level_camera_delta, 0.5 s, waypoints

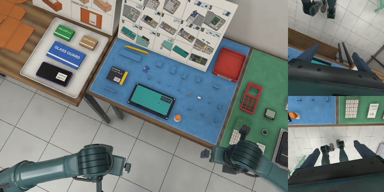R 247 815 27, 0 100 0, 98 0 -21, 110. L -115 738 13, 0 100 0, -98 0 21, 110. Base. Camera 949, -1 96 29, 100 1 0

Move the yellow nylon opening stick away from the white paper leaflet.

R500500501500500500500 L500500501500500500500 B572574463
